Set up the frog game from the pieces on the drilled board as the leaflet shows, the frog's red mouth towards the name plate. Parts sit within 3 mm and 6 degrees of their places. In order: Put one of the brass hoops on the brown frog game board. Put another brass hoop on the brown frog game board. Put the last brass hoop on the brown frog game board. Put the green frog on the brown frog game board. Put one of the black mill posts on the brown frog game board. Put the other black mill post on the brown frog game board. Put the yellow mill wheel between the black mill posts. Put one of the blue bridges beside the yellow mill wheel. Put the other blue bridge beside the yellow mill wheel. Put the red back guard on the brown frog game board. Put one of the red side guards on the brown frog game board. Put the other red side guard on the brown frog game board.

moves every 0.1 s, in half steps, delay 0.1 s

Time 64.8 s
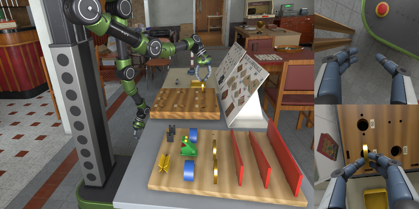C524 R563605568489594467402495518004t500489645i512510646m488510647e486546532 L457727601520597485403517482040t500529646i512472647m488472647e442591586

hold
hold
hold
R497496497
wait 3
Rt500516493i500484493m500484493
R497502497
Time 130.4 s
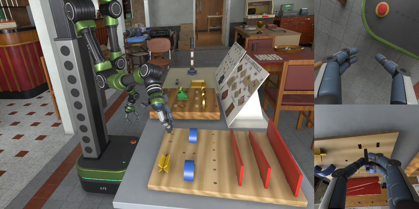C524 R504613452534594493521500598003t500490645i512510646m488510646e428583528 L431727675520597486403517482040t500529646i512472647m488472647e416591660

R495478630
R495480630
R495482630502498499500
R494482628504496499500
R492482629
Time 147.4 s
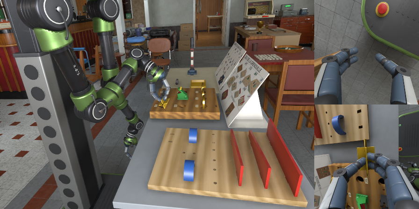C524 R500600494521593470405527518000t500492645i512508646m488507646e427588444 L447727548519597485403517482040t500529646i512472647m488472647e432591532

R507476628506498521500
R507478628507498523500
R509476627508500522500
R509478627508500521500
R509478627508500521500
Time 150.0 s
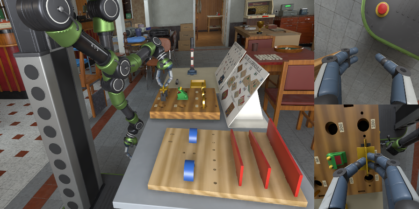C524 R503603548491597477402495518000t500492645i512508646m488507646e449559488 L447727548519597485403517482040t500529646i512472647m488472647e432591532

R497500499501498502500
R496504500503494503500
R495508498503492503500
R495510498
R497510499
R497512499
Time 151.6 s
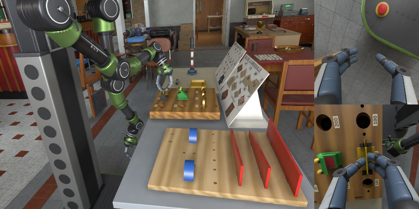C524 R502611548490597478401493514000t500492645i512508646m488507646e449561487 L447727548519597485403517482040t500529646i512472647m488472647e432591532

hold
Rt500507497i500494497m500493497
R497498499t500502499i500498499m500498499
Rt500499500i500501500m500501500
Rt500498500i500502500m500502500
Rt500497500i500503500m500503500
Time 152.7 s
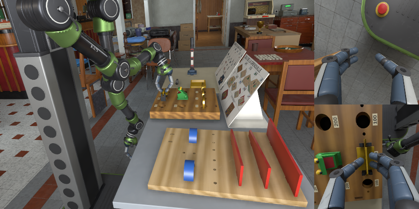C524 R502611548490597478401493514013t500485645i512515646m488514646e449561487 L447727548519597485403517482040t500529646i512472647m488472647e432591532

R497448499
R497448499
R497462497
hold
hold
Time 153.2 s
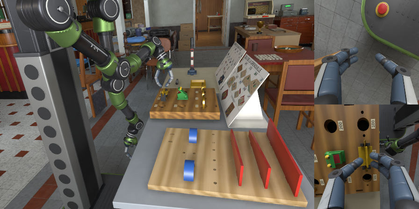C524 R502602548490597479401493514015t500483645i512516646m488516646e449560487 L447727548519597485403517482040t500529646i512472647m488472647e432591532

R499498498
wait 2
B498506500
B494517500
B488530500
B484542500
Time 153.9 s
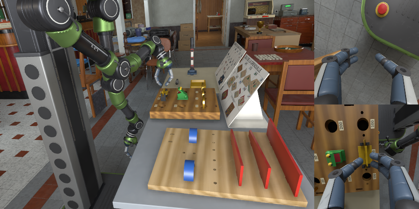C524 R502601550490597479401493514015t500483645i512516646m488516646e449560491 L447727550519597486403517482040t500529646i512472647m488472647e431591535

B481551500
B479555500
B479553501
B482548501
B485539500
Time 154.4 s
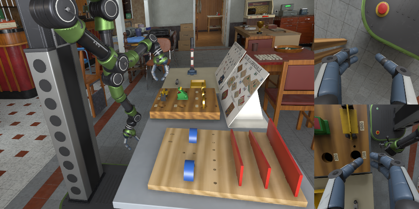C524 R496602578490597478401493514015t500483645i512516646m488516646e443560517 L442727577520597485403517482040t500529646i512472647m488472647e426591562

B490527500
B495513500
hold
hold
hold
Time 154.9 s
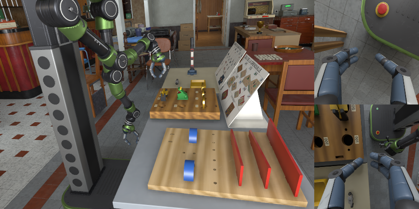C524 R494601591490597478401493514015t500483645i512516646m488516646e441560529 L439727590520597485403517482040t500529646i512472647m488472647e423591574

hold
hold
R497498503
hold
hold
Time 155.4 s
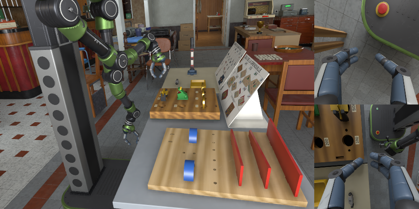C524 R494601591490597478401493514015t500483645i512516646m488516646e441560530 L439727590520597485403517482040t500529646i512472647m488472647e423591575

hold
hold
hold
R505498473t500493500i500507500m500507500
R513498442t500486500i500514500m500514500
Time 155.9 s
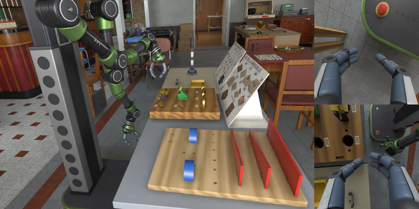C524 R494601590490597478401493514015t500483645i512516646m488516646e441560530 L439727590520597485403517482040t500529646i512472647m488472647e423591574

R522500404497502499500
R528500385
R532500373495502498500m500503500
R532500369495502498500
R531500367
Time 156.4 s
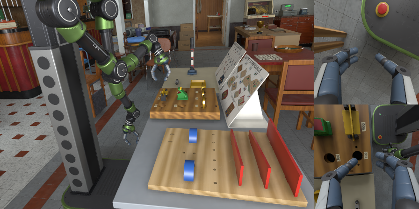C524 R499601572491597478401494515042t500470645i512529646m488529647e440570518 L439727590520597485403517482040t500529646i512472647m488472647e423591574

R531500367496502500500
R534500368496502500500
R534500368493502498500
R534500368
R532500369495502498500
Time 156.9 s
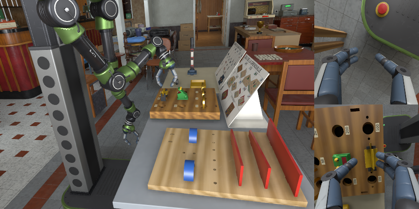C524 R507602543491596475401495516043t500469645i512529646m488529647e439579501 L439727590520597485403517482040t500529646i512472647m488472647e423591575

R532500369495502498500
R532500369
R531500367496502500500
R533500366495502498500
R532500369495502498500
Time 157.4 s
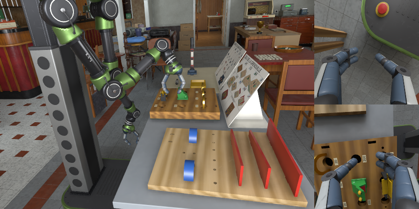C524 R515602514492596472402496518043t500469645i512529646m488529647e437584488 L439727590520597485403517482040t500529646i512472647m488472647e423591575

R532500369495502498500
R532500369
R532500369495502498500
R534500368
R534498368495502498500
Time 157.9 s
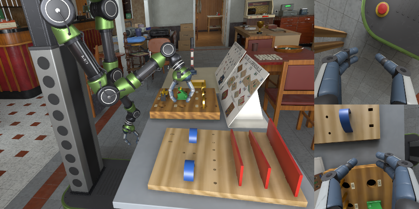C524 R523602485492595470402498519043t500469645i512529646m488529647e436586479 L439727590520597485403517482040t500529646i512472647m488472647e423591575

R533500370495502498500
R530502376
R523516402
R515530432497500499500
R506536466
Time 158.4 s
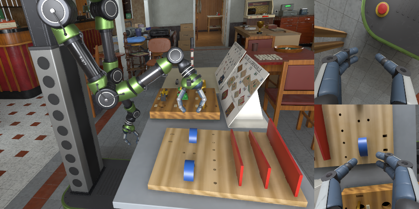C524 R530603457492594468402499521043t500469645i512529646m488529647e439586471 L439727590520597485403517482040t500529646i512472647m488472647e423591575

R501530487
R499526498
R498522501499500498500
R498516501
hold
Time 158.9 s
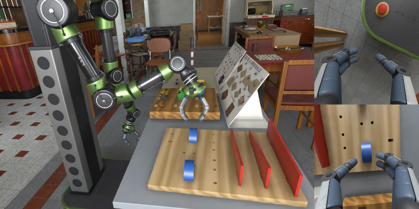C524 R531610453492594467402499521043t500469645i512529646m488529647e437586470 L439727590520597485403517482040t500529646i512472647m488472647e423591575

hold
hold
R497522497
R498544494t500504500i500496500m500496500
R497560493t500505500m500495500
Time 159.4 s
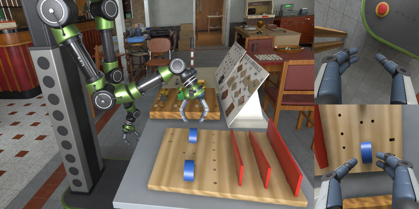C524 R531613453493594467402500521043t500470645i512529646m488529647e436586470 L439727590520597485403517482040t500529646i512472647m488472647e423591575

R498556494i500496500m500495500
R499538496t500505500i500496500m500495500
R497518499t500504500i500496500m500495500
Rt500504500i500496500m500495500
Rt500499500i500496500m500501500
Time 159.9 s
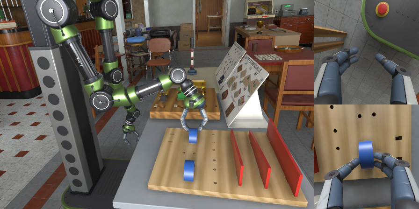C524 R531622452493594467402500521030t500476645i512523646m488523647e434587470 L439727590520597485403517482040t500529646i512472647m488472647e423591575

Rt500504499i500498500m500497499
Rt500512496i500493498m500491497
Rt500519493i500487496m500485495
R500500500t500520492i500485495m500484495
Rm500483495
hold
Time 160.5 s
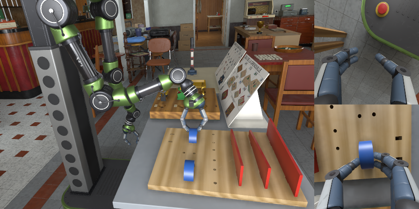C524 R531622452493594467402500521026t500479644i512522646m488522646e433587470 L439727590520597485403517482040t500529646i512472647m488472647e423591575

Ri500485495
Rm500483494
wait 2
R498482501
R498462505
R495438521
R491426544
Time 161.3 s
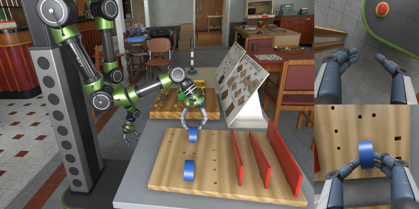C524 R531620452493594467402500521026t500479644i512522646m488522646e434587470 L439727590520597485403517482040t500529646i512472647m488472647e423591575

R483434579
R478452608
R475468629
R473472634
R474474636501498502500
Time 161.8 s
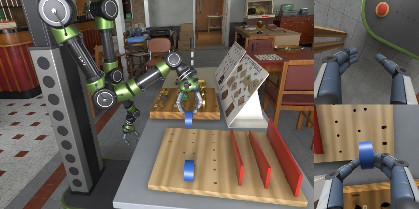C524 R528608470493594466402500521026t500479644i512522646m488522646e436586474 L439727590520597485403517482040t500529646i512472647m488472647e423591575

R473474634
R473474634
R473474634
R473474634501500502500
R473476634
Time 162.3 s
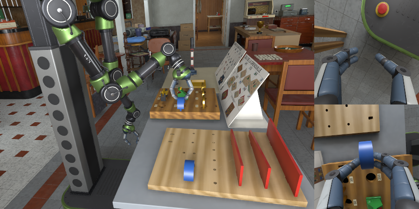C524 R522602499493594466402500520026t500479644i512522646m488522646e439584485 L439727590519597485403517482040t500529646i512472647m488472647e423591575

R473474634501498502500
R473474634
R472474632
R472474632
R472474632
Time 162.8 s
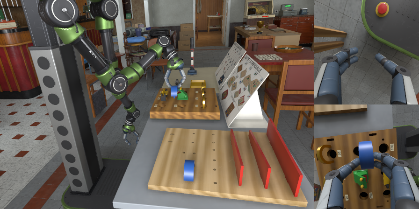C524 R517597529493594466402499519026t500479644i512522646m488522646e443578499 L439727590519597485403517482040t500529646i512472647m488472647e423591575

R473474634503498501500
R472474632
R474474631
R475482627
R476496618t500518494i500484494
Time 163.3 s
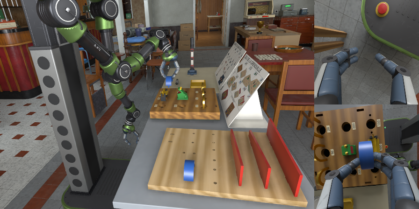C524 R511592558492594466402498518026t500479644i512522646m488522646e446567517 L439727590519597485403517482040t500529646i512472647m488472647e423591575

R480526589501498502500
R485554557
R493570526
R496570508502500499500
R497554499
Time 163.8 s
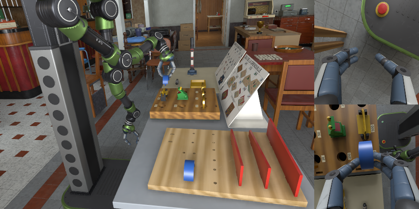C524 R507599577492594466402497517026t500478645i512522646m488522646e447558528 L439727590519597485403517482040t500529646i512472647m488472647e423591574

R497540499
R497528499
R497522499
R499514498
R499506498
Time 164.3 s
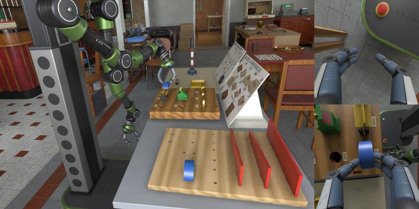C524 R507609577492594466402498517026t500478645i512522646m488522646e446559527 L439727590520597485403517482040t500529646i512472647m488472647e423591574

hold
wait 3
R497496497
hold
hold
hold
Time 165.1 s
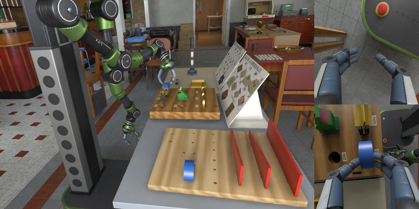C524 R507610577492594467402498517026t500478645i512522646m488522646e446560527 L439727590519597485403517482040t500529646i512472647m488472647e423591574

hold
R497500499499500498500
R496504500497500499500
R496508500
R497510499
R497510499
R497510499
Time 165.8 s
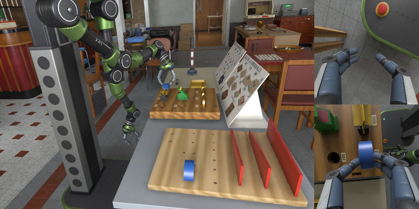C524 R507611577492593465402498517026t500478645i512522646m488522646e446559527 L439727590520597485403517482040t500529646i512472647m488472647e423591574

R497510497
R497512497
R497512499
R497512499
hold
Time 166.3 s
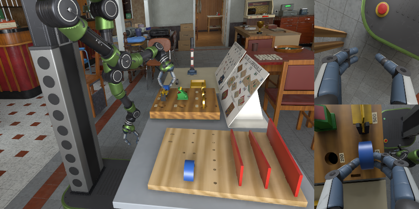C524 R507614577492593465401498517026t500478645i512522646m488522646e446559527 L439727590520597485403517482040t500529646i512472647m488472647e423591574

hold
Rt500515495i500487496m500486496
R499500498t500507498i500494498m500494498
Rt500499500i500501500m500501500
Rt500498500i500502500m500502500
Rt500497500i500503500m500503500
R497498497t500496500i500503500m500503500
Rt500495500i500505500m500505500
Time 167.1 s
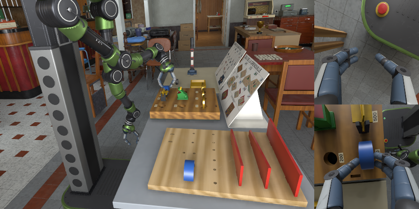C524 R507615577492593465401498517032t500476645i512524646m488524646e446559527 L439727590520597485403517482040t500529646i512472647m488472647e423591574

Rt500495500
R497494499
R498470494
R501444485499500498500
R503434450
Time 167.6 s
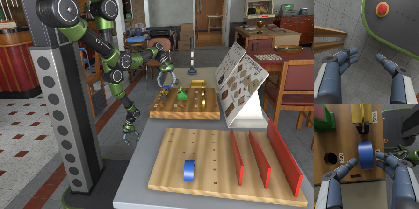C524 R507614577492593465401498517042t500470645i512529646m488529647e446559527 L439727590520597485403517482040t500529646i512472647m488472647e423591574

R504442413496500500500
R507464380
R507482365494500502500
R509496358493502503500
R507500359492502501500
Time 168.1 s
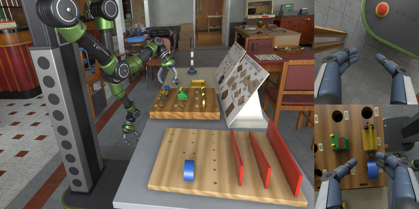C524 R508603559493593464401499517042t500470645i512529646m488529647e443570515 L439727590520597485403517482040t500529646i512472647m488472647e423591574

R508500361492502501500
R508500361492500501500
R508500361492500501500
R508500361
R508500361494502500500
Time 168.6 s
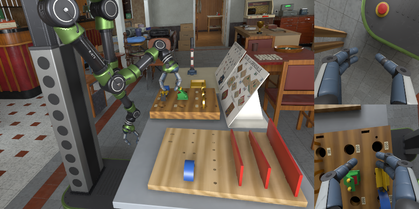C524 R511603528491591459402499518042t500470645i512529646m488529647e439581498 L439727590520597485403517482040t500529646i512472647m488472647e423591575

R508500361494502500500
R508500361492502501500
R507500363492500501500
R506500361492500501500
R508500362494500500500
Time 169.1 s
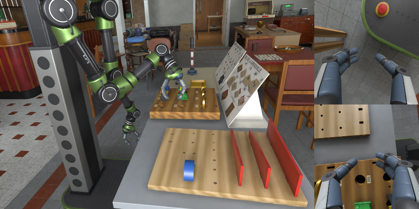C524 R513603497490589456402499519043t500470645i512529646m488529647e433586484 L439727590520597485403517482040t500529646i512472647m488472647e423591575

R508500361494502500500
R508500362494502500500
R508500362494500500500
R508500362491500499500
R508498361
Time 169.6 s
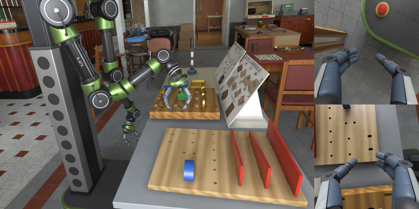C524 R516604467489587452402499520043t500470645i512529646m488529647e428589474 L439727590520597485403517482040t500529646i512472647m488472647e423591575

R506500361494500500500
R506500361494500500500
R508500362492500501500
R508500362
R509498364493502498500
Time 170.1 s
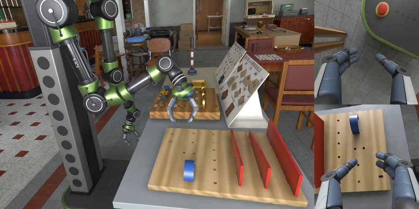C524 R518604436489585448402499520043t500470645i512529646m488529647e427589468 L439727590520597485403517482040t500529646i512472647m488472647e423591575

R507498365493502498500
R508502371
R506516395494500500500
R504530426
R501536461
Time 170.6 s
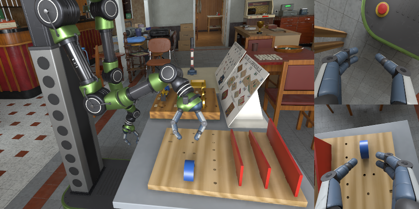C524 R520605408488583445402500521043t500470645i512529646m488529647e431588462 L439727590520597485403517482040t500529646i512472647m488472647e423591575

R500530483
R499526496
R498524501
R499516503
hold
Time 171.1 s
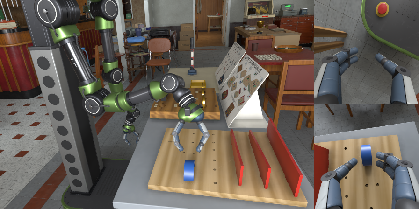C524 R520612402488582444402500521043t500470645i512529646m488529647e430588461 L439727590520597485403517482040t500529646i512472647m488472647e423591575

hold
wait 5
R499498503
hold
hold
hold
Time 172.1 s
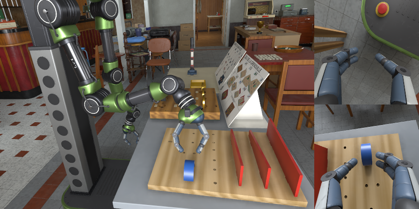C524 R521613403488582444402500521043t500470645i512529646m488529647e430588461 L439727590520597485403517482040t500529646i512472647m488472647e423591575

R498522494
R497542491t500503500i500497500m500496500
R495558487t500504500i500496500m500495500
R497554491i500496500m500495500
R498536494t500504500i500496500m500495500
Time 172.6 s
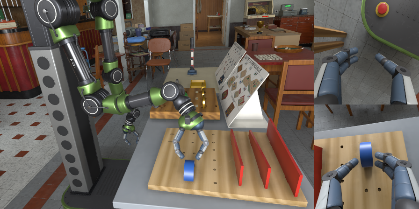C524 R520620401488582444402500521036t500472645i512526646m488526647e429588461 L439727590520597485403517482040t500529646i512472647m488472647e423591575

Ri500496500m500495500
Rt500504500i500496500m500495500
R498500501i500496501m500501500
Rt500499501i500496501m500501500
Rt500503499i500498499m500495499
Rt500512496i500492497m500489497
Rt500519493i500487495m500484495
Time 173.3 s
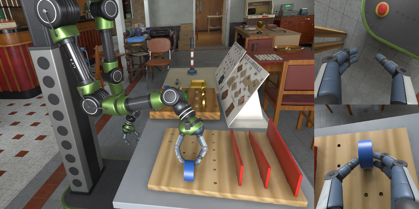C524 R520623401488582444402500521030t500475645i512522647m488522647e428589461 L439727590520597485403517482040t500529646i512472647m488472647e423591575

Rt500520493i500486495m500484495
Rt500519493i500485495
Rm500484494
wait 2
R498480501
R497460503
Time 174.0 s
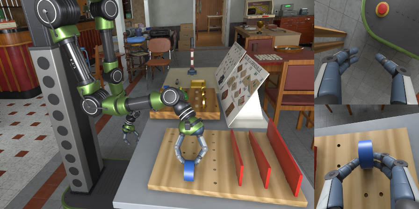C524 R520624401488582444402500521026t500478644i512521646m488521646e428589461 L439727590520597485403517482040t500529646i512472647m488472647e423591575

R495438521
R491428546
R486440584
R480460612
R476480631499498503500
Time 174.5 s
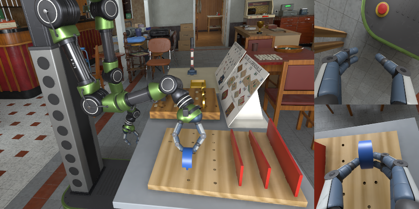C524 R519612408488582444402500521026t500478644i512521646m488521646e427589463 L439727590520597485403517482040t500529646i512472647m488472647e423591575

R476484635
R476486637
R478486636
R476488637
R476486637503500501500
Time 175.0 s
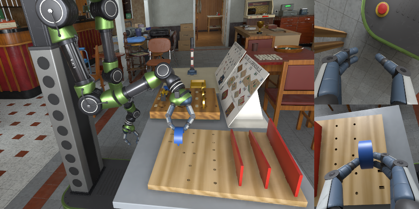C524 R514608437488582443402500520026t500478644i512521646m488521646e421590469 L439727590519597485403517482040t500529646i512472647m488472647e423591575

R476486637
R478486636
R476486637501500502500
R476486637
R476486637
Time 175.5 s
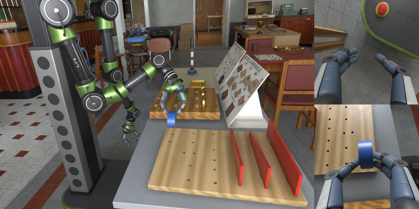C524 R509606466488582444402499519026t500478644i512521646m488521646e422590474 L439727590519597485403517482040t500529646i512472647m488472647e423591575

R479486638
R477486639501498502500
R476486637
R476486637
R476486635
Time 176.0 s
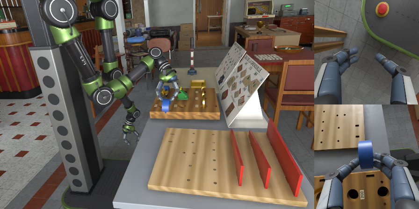C524 R504603496488582443402499518026t500478644i512521646m488521646e428587483 L439727590519597485403517482040t500529646i512472647m488472647e423591575

R477488634
R477496626i500484494m500484495
R482516596
R487538562
R493544528
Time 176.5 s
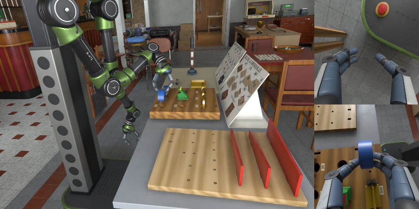C524 R499602524488582443402498518026t500478644i512521646m488521646e434582498 L439727590519597485403517482040t500529646i512472647m488472647e423591575

R497538510
R498528501
R497522499
R497514499
hold
